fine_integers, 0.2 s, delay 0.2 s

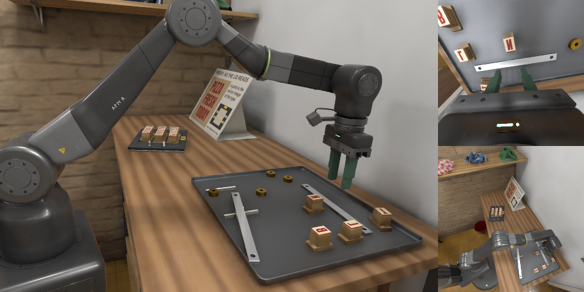R 677 -272 85, 0 0 -100, 31 95 0, 43. Base. Camera 78 -677 365, 51 80 -31, 85 -52 5
67698,-27185,8519,-4887,-31000,23,4284,0,0,0

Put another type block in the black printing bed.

70613,-35874,8435,-6538,-30727,53,4284,0,-2,0
